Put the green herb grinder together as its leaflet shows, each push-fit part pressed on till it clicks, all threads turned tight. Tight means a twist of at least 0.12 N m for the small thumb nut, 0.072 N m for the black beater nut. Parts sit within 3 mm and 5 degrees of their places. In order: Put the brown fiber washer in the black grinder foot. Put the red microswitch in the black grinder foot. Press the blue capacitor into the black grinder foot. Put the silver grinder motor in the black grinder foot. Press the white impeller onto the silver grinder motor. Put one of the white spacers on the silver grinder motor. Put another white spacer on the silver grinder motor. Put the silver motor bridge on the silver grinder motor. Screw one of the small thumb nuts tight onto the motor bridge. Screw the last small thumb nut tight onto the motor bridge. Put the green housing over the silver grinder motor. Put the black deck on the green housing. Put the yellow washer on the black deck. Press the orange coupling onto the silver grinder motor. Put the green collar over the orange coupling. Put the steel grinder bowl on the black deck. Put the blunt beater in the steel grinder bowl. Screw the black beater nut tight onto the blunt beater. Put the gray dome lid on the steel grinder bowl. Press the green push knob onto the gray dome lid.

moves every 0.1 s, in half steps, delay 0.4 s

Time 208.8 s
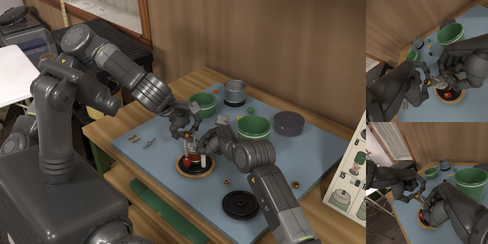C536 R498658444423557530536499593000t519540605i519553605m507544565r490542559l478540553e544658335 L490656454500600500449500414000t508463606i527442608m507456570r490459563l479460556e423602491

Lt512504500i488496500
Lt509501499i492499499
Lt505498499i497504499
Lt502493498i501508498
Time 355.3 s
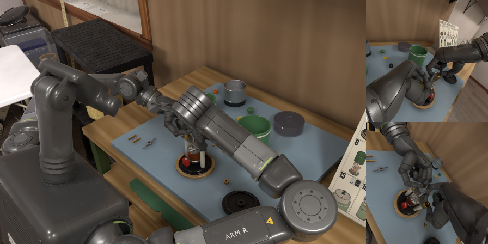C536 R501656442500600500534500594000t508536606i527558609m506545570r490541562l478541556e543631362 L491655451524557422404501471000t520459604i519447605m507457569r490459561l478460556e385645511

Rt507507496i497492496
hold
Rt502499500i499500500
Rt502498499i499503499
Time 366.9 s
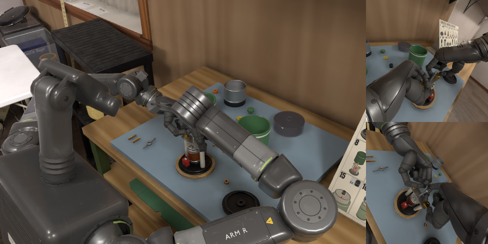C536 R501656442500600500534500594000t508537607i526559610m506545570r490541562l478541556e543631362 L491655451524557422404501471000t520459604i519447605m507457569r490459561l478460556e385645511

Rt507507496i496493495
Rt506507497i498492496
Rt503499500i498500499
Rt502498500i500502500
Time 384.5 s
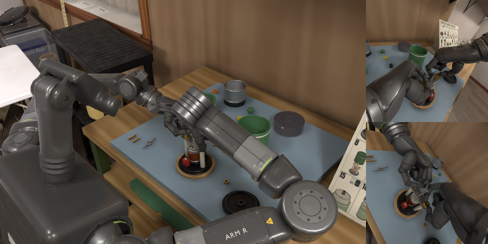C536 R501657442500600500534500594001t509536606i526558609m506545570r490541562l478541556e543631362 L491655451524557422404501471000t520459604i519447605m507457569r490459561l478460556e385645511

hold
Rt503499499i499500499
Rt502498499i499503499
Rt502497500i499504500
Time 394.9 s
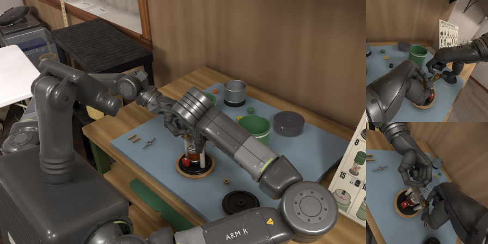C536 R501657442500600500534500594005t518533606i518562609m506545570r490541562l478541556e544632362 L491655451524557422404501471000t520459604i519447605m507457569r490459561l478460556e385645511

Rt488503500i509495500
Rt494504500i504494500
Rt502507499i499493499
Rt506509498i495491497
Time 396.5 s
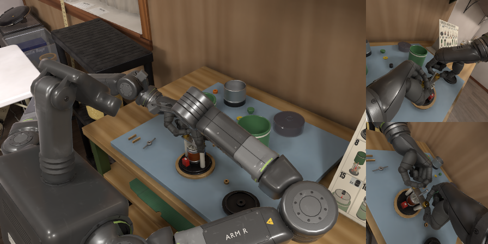C536 R501657442500600500534500594004t515534607i519561609m506545570r490541562l478541556e544632362 L491655451524557422404501471000t520459604i519447605m507457569r490459561l478460556e385645511

Rt500498500i501503500
Rt494499500i505501500
Rt489501501i510498500
Rt488503501i511495500
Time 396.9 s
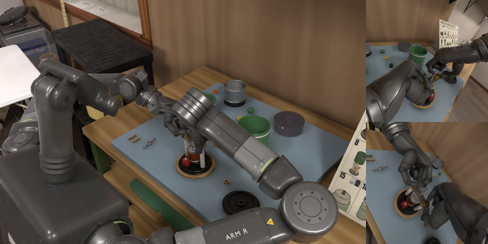C536 R501657442500600500534500594007t519532605i518563609m506545570r490541562l478541556e544632362 L491655451524557422404501471000t520459604i519447605m507457569r490459561l478460556e385645511

Rt492504500i506495500
Rt499506499i500494499
Rt505508498i496492497
Rt507509498i495491497
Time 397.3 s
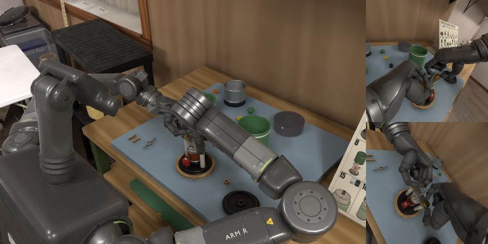C536 R501657442500600500534500594008t510531606i526564609m506545570r490541562l478541556e544632362 L491655451524557422404501471000t520459604i519447605m507457569r490459561l478460556e385645511

Rt506505499
Ri495494496
Rt507504498
Rt508504497i494494496
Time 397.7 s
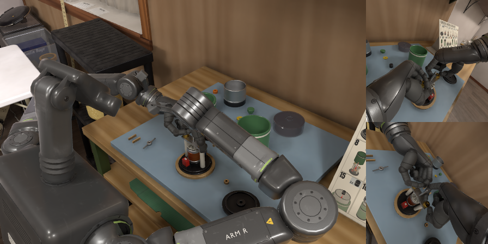C536 R501657442500600500534500594000t507538606i528557609m506545570r490541562l478541556e544632362 L491655451524557422404501471000t520459604i519447605m507457569r490459561l478460556e385645511

Rt509504497
Rt509505496i495493495
Rt509506496i496493495
Rt508507496i497493496
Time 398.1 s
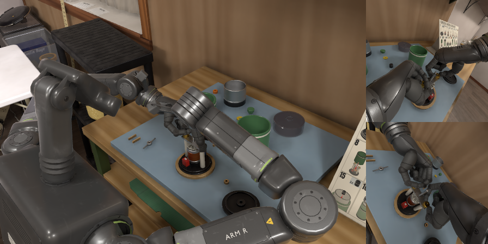C536 R501657442500600500534500594001t509536606i526559610m506545570r490541562l478541556e543631362 L491655451524557422404501471000t520459604i519447605m507457569r490459561l478460556e385645511

Rt507507496
Rt504505497i500494497
Rt504501499i499499499
Rt504497500i499504500
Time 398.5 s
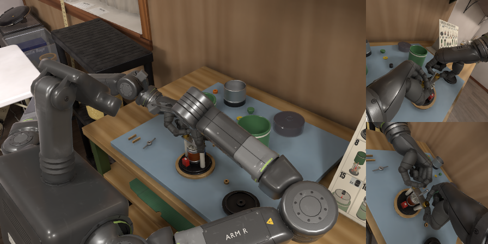C536 R501657442500600500534500594003t514534606i519561609m506545570r490541562l478541556e544632362 L491655451524557422404501471000t520459604i519447605m507457569r490459561l478460556e385645511

hold
hold
Rt500499500i500501499
Rt499499500
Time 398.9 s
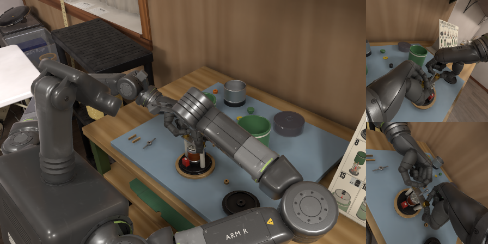C536 R501657442500600500534500594005t517533606i518562609m506545570r490541562l478541556e544632362 L491655451524557422404501471000t520459604i519447605m507457569r490459561l478460556e385645511

Rt500501500i500500501
Rt500499500i500501500m500500501r500500501
Rt499498500i500501499m500499504r500500502l500500502
Rm500499504
Rt499500500i500498499r500500502
R498500500 Lt498500501m500500499r500499499l501500499
R498502500i500498500l500499501
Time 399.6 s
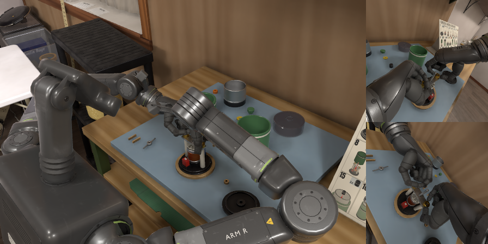C536 R501657442500600500534500594010t518530606i518566608m506544572r490541563l478541556e544632362 L491655451524557422404501471000t520459604i519447605m507457569r490459561l478460556e385645511

Rr500499501 Lr500499498
Rl501499501 Lm500499499
Rr500499501
Lt498501501
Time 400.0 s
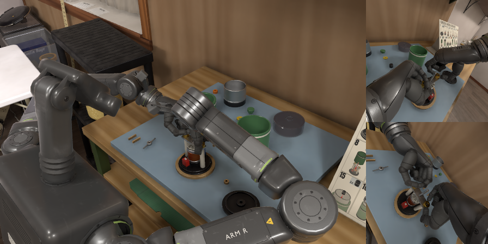C536 R501657442500600500534500594009t517530606i518564608m506544574r490541565l478540558e544632362 L491655451524557422404501471000t520459604i519447605m507457568r490459561l479460555e385645511

Ri500499500l500500501
Rt500504501i500495500 Lm500500501r500500501
hold
Rt500504500i500495500
Rt501506496i501493496m500500499r500500499l501500499
Rt503517490i504483489m500500497r500500497l501500497
Rt504526482i506476480m500500497
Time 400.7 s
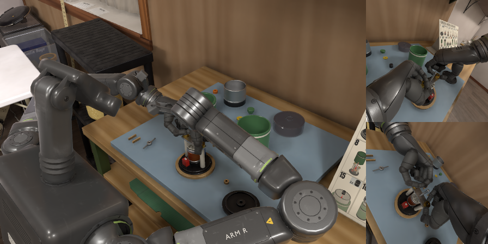C536 R501657442500600500534500594006t517532607i518562608m506544574r490540566l478539560e544632362 L491655451524557422404501471000t520459604i519447605m507456567r490458560l479460554e385645511

R498498498500512500500t504527482i506475480m500500497r500500497l501500497
R498498498500532500500t504528481i506473479m500500497r500500497
R498498498500546500500m500500497r500500497l500500498
R500498498500550500500m500500497r500500497l500500498
R500500498500550500500i506472478m500500497r500500497l500500498e483458527
R500500498500550500500e477438521
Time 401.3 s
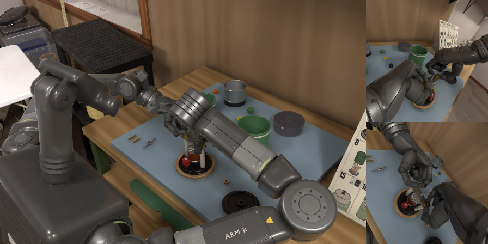C536 R501657442500600500542500591004t516534606i518561608m506544570r490540562l479540556e543630364 L491655451524558422404501471000t520459604i519447605m507456568r490458560l479460555e385645511

R500498496500550500500t509527480m500500497r500501498l500501498e471426519 L498514496
R500498496498550500500e467426516
R500498496498550500500e461426518
R500500496500550500500m500501499r500501499l500501499e455428520
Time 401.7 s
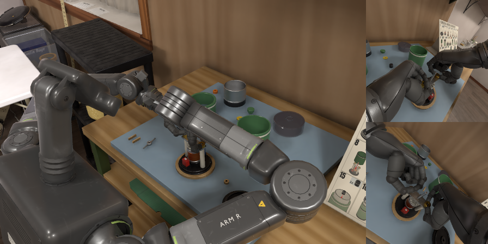C536 R500657442500600500571500571003t513534606i519561609m506544566r490540559l479540553e539622370 L491655451524557422404501471000t520459604i519447605m507456568r490458560l479460555e385645511

R500498496500542500500e461444516
R500498496500530500500e471460511
R500500496500520500500t509527480r499501499
R500500496500516500500e482478507
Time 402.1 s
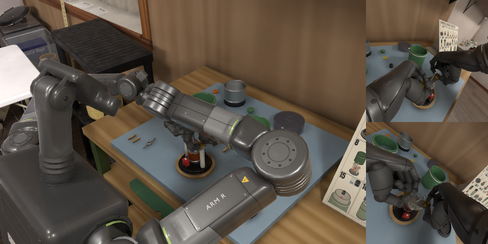C536 R500657442500600500589500547003t513535606i519562609m506544564r490541557l478541552e534611372 L491655451524557422404501471000t520459604i519447605m507456568r490458560l479460555e385645511

R500500496498516502500 L498512496
R500500496498516502500e482478503
R500500496500514502500
hold
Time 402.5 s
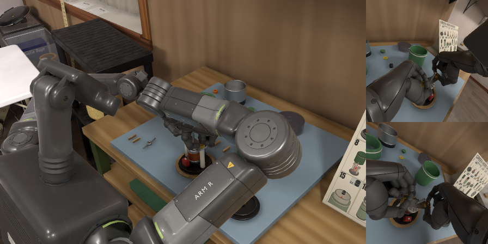C536 R500657442501600500596499528003t513535606i519561609m506545563r490542556l478541551e528602375 L491655451524557422404501471000t520459604i519447605m507456568r490458560l479460555e385645511

hold
R500498498500498500500
Rt511527480r500501500
hold
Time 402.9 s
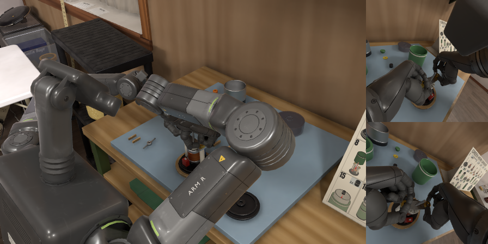C536 R500657442500600500598500518003t513535606i519561609m506545563r490542556l478541551e524598376 L491655451524557422404501471000t520459604i519447605m507456568r490458560l479460555e385645511

hold
hold
Rt506515491i502484491 L498506496
Rt499500500i500499500 L498502496t498504502i499496503m499500502r500500502l500500502
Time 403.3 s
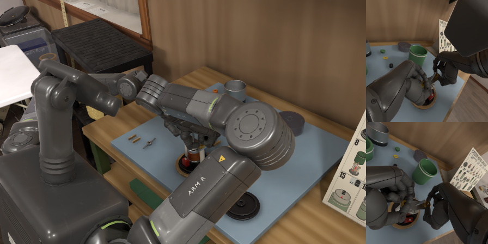C536 R500657442500600500598500519003t513535606i519561609m506545563r490542556l478541551e524598376 L491655451524557422404501471000t520459604i519447605m507456568r490458560l479460555e385645511

Rt499499500i499501500 Lt498507502i499494503m500501504r500500503l500501504
Rt498498500i496502500 L498500496t498508502i499493502m500501504r500499503
Rt500498500i499502500 L498488496t498508503m500501504r500500502
Rt500497500i499503499 L498476496t498507503m500500502r500500502l500500502
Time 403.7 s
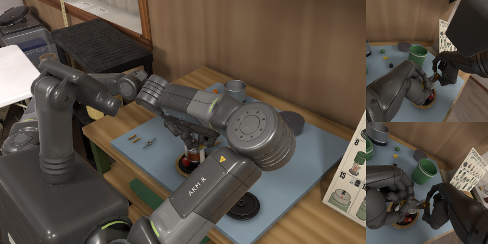C536 R500657442500600500598500519003t516534607i523561609m506545563r490543556l478541551e524598376 L491655451524558422404501471000t519459604i519447606m507456568r490458560l479460555e385645511

Rt501496500i498504499m500499504r500499502l500499501 L500478496t500502501m500500502r500501501
Rt503497500m500500506r500498506l501498505 Lr500501501
Ri499501500m500500506r500500505l500499504 Lt500499500
Rt502499500m500500506r500499503 Lr500501501
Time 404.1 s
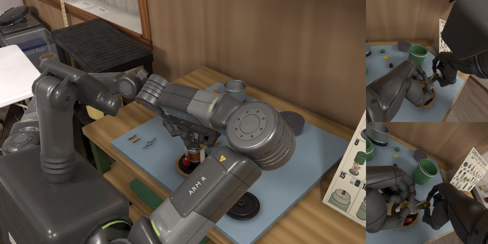C536 R500657442500600500598500519007t513532607i519564609m506545563r490543556l478541551e524598376 L491654451524558422404500471004t518467606i518439608m507457573r490458564l479461559e385645511

Rm500499505r500500502l500500502
Rt501500500r500500502 L498498498
R500496496m500500502r500500502 L498496498502502500500
R502478496500498500500r500500502l501500502e491482488 L498486500510508498500
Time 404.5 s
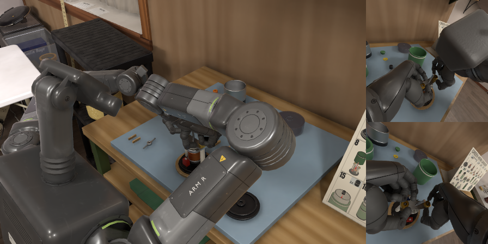C536 R500657442500600500598500519012t516528607i517567608m506544569r490541561l478540555e524598376 L491652451524558422404500471005t518468607i518439608m507457574r490459565l478461560e385644511

R506458500500494500500r500500502e483466475 L500476504520514499500
R524444509500484500500r500500502e494474468 L497470514528518497500
R545442520500474500500r500499501l500499501e512496467 L493470526530520497500
R570450533502470500500e526516469 L488472537530522497500
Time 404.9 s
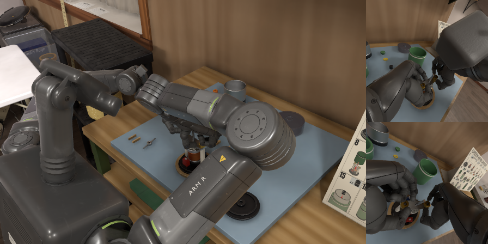C536 R500656442500600500598500520012t517528607i517567608m506543574r490541564l478540558e524597375 L491652452522559423404501473005t517467607i518439608m507457574r490460566l478461560e386644511

R590462544502470500500e529526477 L486476547530522499500
R600474549500472500500e529530487 L483478555530522499500
R602482549500472500500e532542498 L479480563530522497500
R596494547502470500500 L477480569532524498500
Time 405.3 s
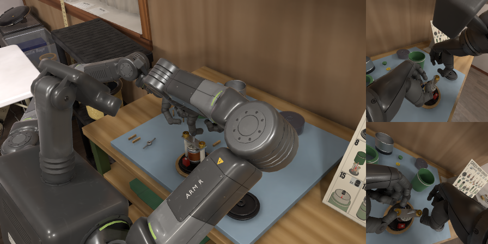C536 R509645446500600500594500534012t517528607i517567608m506543574r490540566l478539559e524594369 L489647457514574434401507487005t517467607i518439608m507457574r490460566l478461560e389640511

R586506542502470500500 L474484573532522498500
R567518531502472498500 L474484577532522498500
R543528520502474498500 L472486581532522498500
R518532507502484500500 L472486581530522497500e500484498
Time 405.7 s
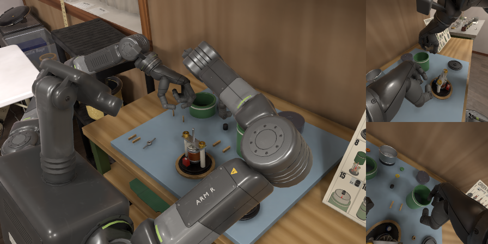C536 R526641455499600499587501550012t517528607i517567608m506543574r490540566l478539559e529599367 L485644469507584447400509502005t517467607i518439608m507457574r490460566l478461560e389638511

R504530500500494500500 L472486581530522499500
R498518498 L470486581532522500500
R498508498 L472488579532522498500
L477488569530520497500
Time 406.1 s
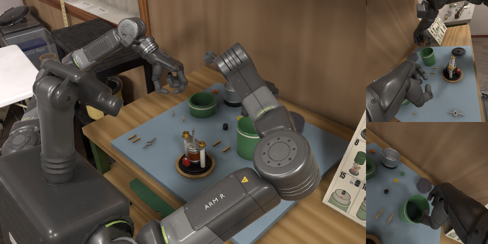C536 R539646462500600500575500566012t517528607i517567608m506543574r490540566l478539559e534607367 L480641486501594466402508519005t517467607i518439608m507457574r490460566l478461560e389637511

L479488559526518499500
L484488541520514499500
L491490526514510499500
L495494512
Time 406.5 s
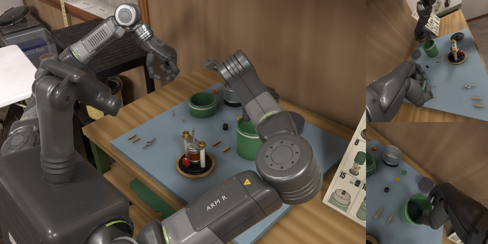C536 R539649462500600500575500566012t517528607i517567608m506543574r490540566l478539559e535609367 L474639505499599489407503537005t517467607i518439608m507457574r490460566l478461560e389633510

L498496502504502500500
hold
L500498496
hold
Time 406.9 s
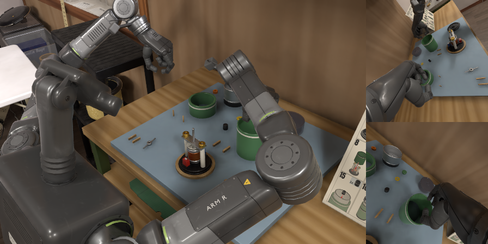C536 R539649462500600500575500566012t517528607i517567608m506543574r490540566l478539559e535609367 L471637512499600499410500544005t517467607i518439608m507457574r490460566l478461560e390632510

hold
L500498496
L500496494
L502496494
hold
L500498496
hold
